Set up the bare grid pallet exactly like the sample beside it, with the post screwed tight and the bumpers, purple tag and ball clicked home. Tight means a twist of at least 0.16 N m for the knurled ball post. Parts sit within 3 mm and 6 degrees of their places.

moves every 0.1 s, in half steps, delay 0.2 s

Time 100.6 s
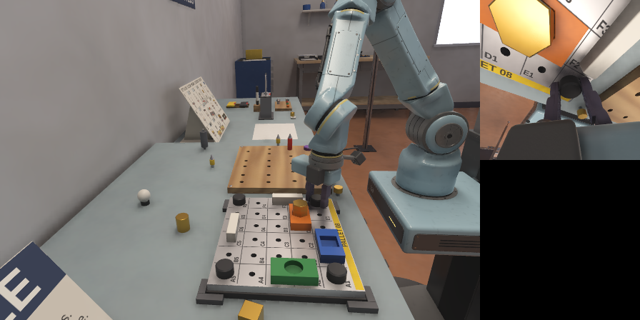C522 R546588387499600501437499577028e577479436

R500494500
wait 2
R500496500
R500498500500500500510
R500500500500500500507
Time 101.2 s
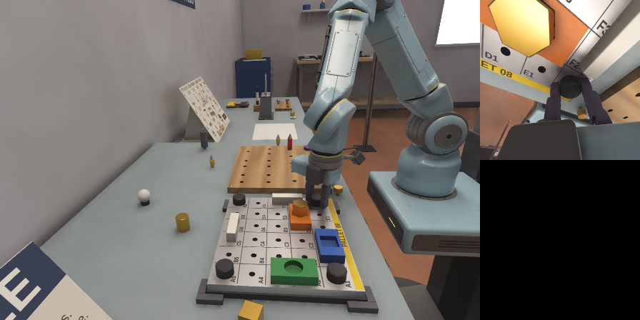C522 R546588387500600500437500577028e577479436

hold
hold
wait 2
R500498500
R502496500
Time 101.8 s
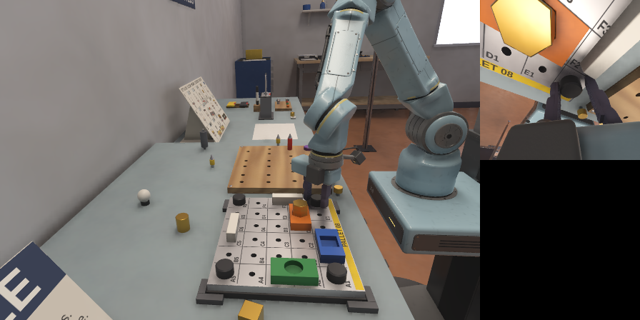C522 R546588387500600500437500577035e577478436

R502482500
R502468500500502500500
R505458505500508500500
R510460510500520500495e533480514
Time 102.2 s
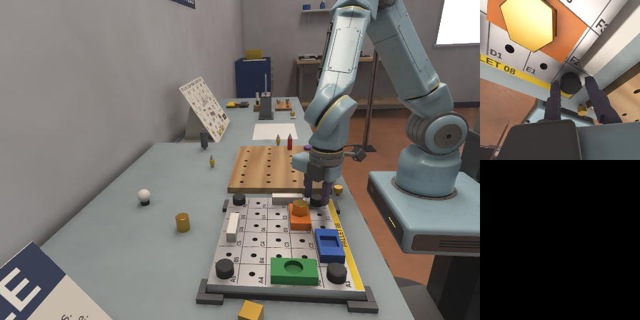C522 R546585387500600500437500578035e579478436

R519476525500542500500
R529492535500560500500
R534500543500568500500
R533500545500570500500
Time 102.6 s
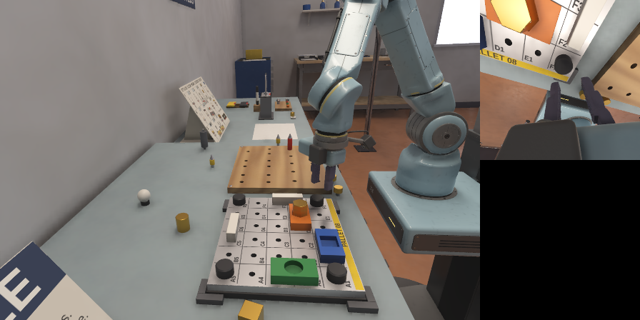C522 R549579391500600500457500590030e586473439

R533502547500572500500
R533504547500570500500
R527518538500558500500
R519532529500544500500
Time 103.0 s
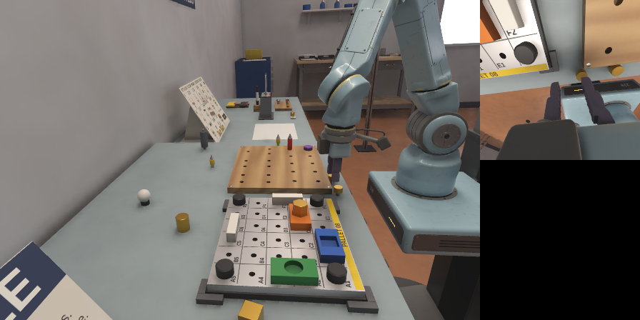C522 R557579401499600500510500599030e597468439

R511532516500524498500
R503522506
R500512500500500500500
hold
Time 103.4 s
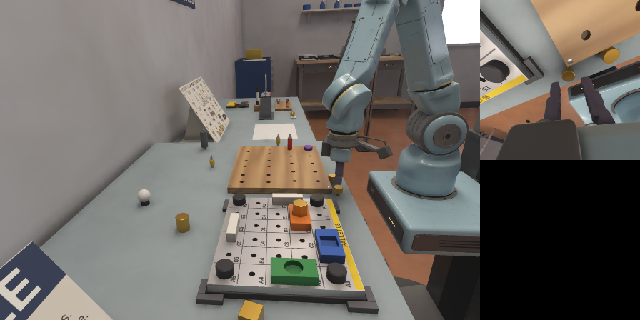C522 R560585407500600500537500593030e599467438

hold
hold
hold
R502510502
R502522502
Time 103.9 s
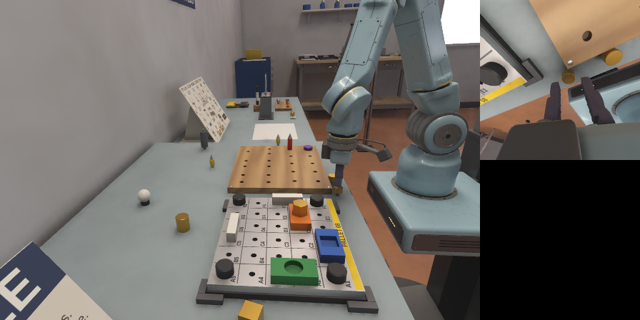C522 R560586407500600500537500593030e597468438

R502524502
R500520502
R502516502
R501510504
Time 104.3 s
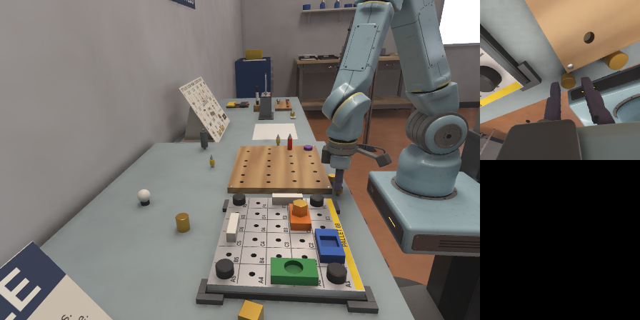C522 R561589407500600500537500593030e594469437

R501504504
hold
hold
R500498500500500500483
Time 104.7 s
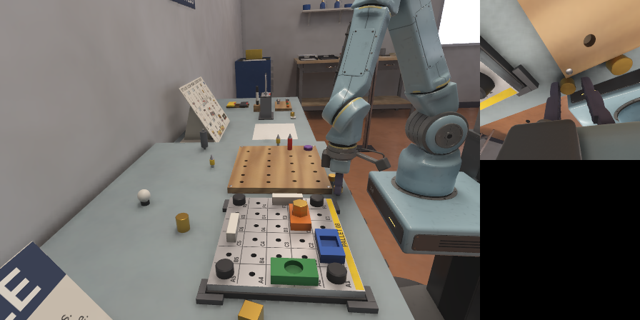C522 R561592408500600500537500593030e592470436

hold
hold
hold
hold
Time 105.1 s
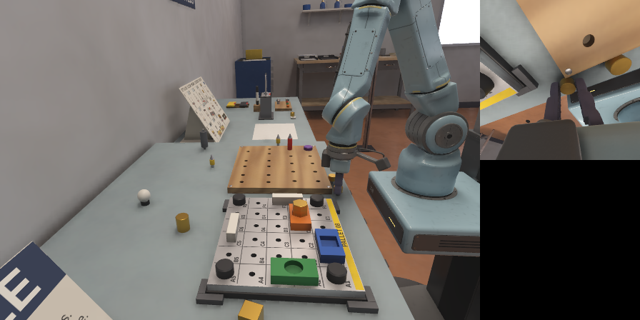C522 R561591408500600500537500593021e592470437

hold
R500500500500500500490
hold
hold
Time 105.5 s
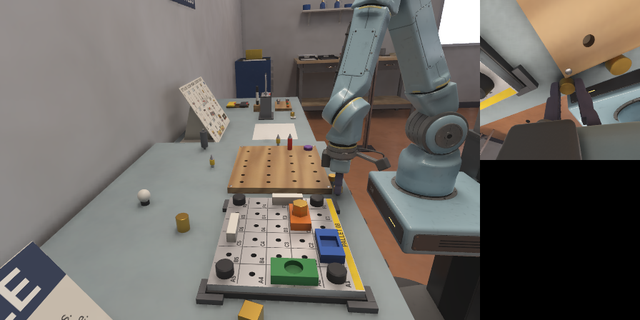C522 R561591408500600500537500593020e592470437

hold
hold
R500484500
R500466498
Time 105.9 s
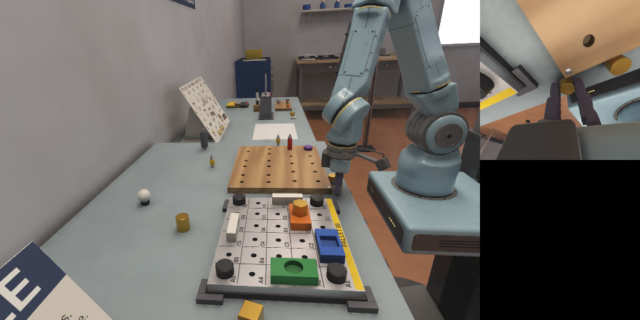C522 R561591408500600500537500593020e592470437

R488446490500496500500
R469434477500492500500
R442438458500484500500
R420452439500476500500e456518502
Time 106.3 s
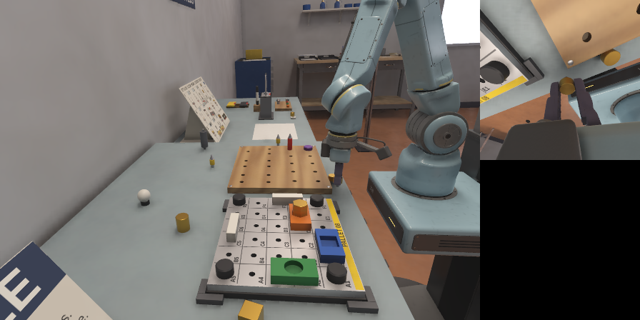C522 R559582406500600500535500594020e598468438

R406474432500472500500e424532496
R402490430500470500500
R402500428500470500500
R402502428498472500500
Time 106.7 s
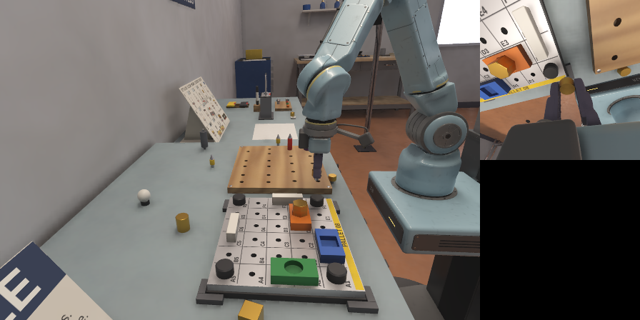C522 R541573393500600500517500598020e591471438

R402504428498472500500
R404510430500472502500
R420524441500476502500
R439538454500482502500
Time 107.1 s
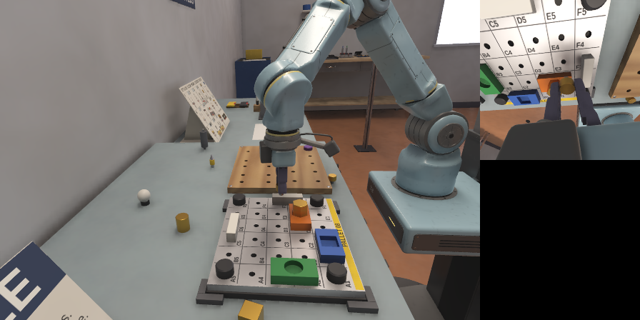C522 R520574377501600500495500600020e572483431

R467536477500490502500
R488526492
hold
R500504500
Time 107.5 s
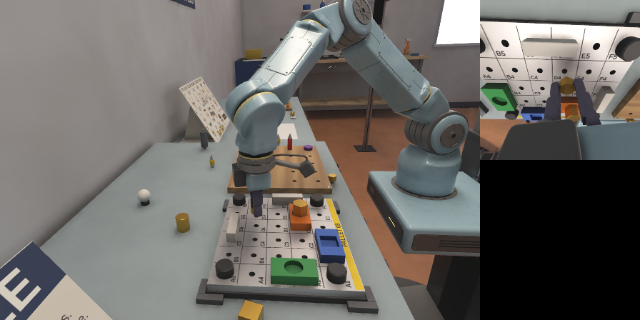C522 R509581369500600501484499599020e560494424

hold
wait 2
R500510500500500498500
R500518500
R500516500498500498500
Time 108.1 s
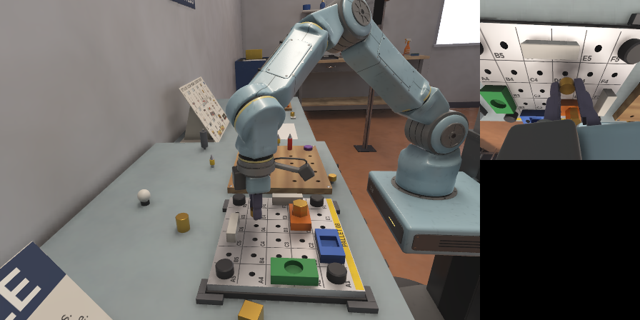C522 R509582369499600501484499599020e560495423

R502510500
R500508500500500500500
R500508500
R500510500
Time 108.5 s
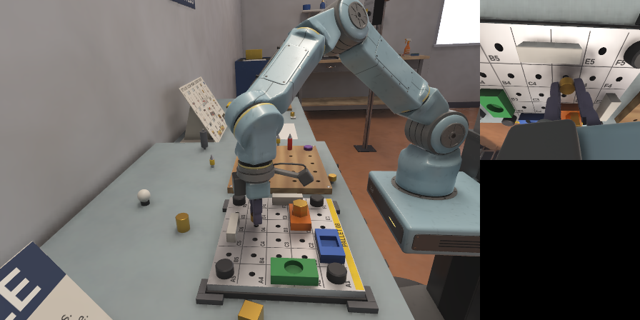C522 R509585369501600499484501599020e558497424

R500512500
R500512500
R500510500
hold
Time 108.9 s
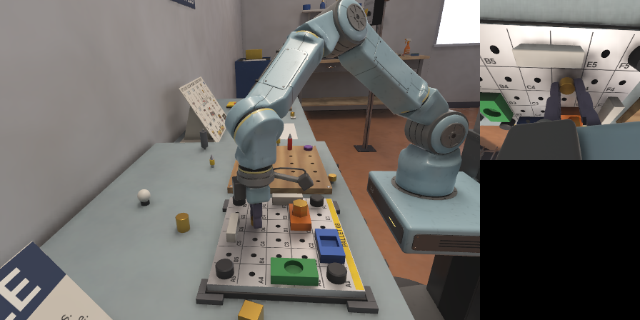C522 R509587369501600500484500599020e558498423

hold
R500502500
R500500500500500500510
R500500500500500500507
hold
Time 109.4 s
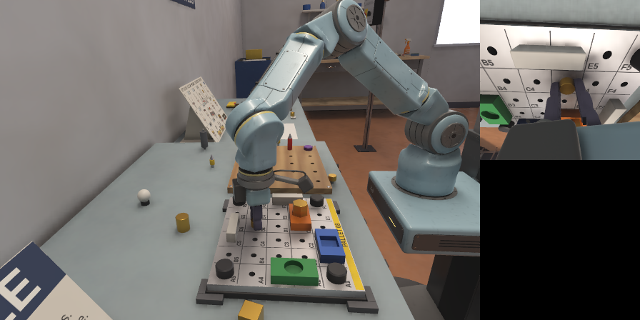C522 R509588369500600500484500599020e558498423

hold
hold
hold
R500498500
R500494498
